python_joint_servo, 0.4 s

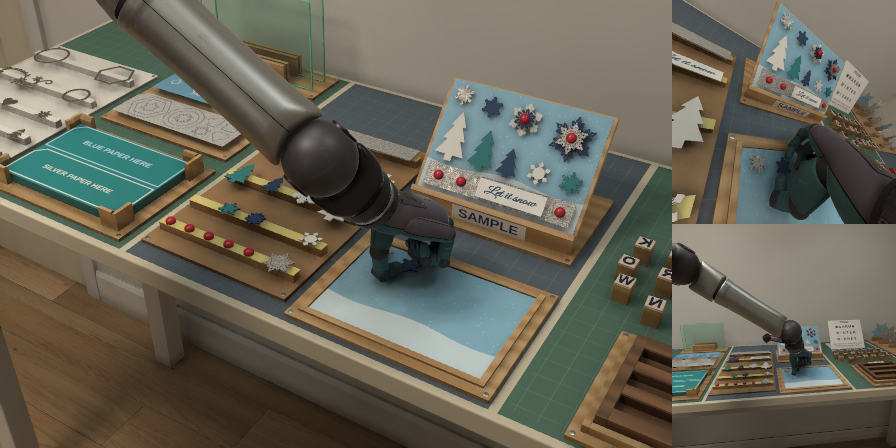R joints 26 88 -55 83 133 44 -91, 385 -521 -2, 3 -4 -100, 64 -76 5, 14, tips 17 27 106, 17 67 107, 7 44 69, -10 41 61, -22 40 55. Torso joints 813. Base. Camera -425 -612 644, 80 18 -58, 21 -98 -2
arm.servo_j([0.462, 1.533, -0.965, 1.443, 2.324, 0.760, -1.580])
arm.gripper.move(0.014)
arm.move_thumb(0.017, 0.027, 0.106)
arm.move_index(0.017, 0.067, 0.107)
arm.move_middle(0.007, 0.044, 0.069)
arm.move_ring(-0.010, 0.041, 0.061)
arm.move_little(-0.022, 0.040, 0.055)
torso.move(0.813)
base.move(0.000, 0.000, 0.000)

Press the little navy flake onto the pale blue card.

arm.servo_j([0.464, 1.507, -0.970, 1.445, 2.251, 0.758, -1.533])
arm.gripper.move(0.017)
arm.move_thumb(0.017, 0.025, 0.107)
arm.move_index(0.017, 0.068, 0.107)
arm.move_middle(0.007, 0.044, 0.073)
arm.move_ring(-0.010, 0.041, 0.065)
arm.move_little(-0.022, 0.040, 0.058)
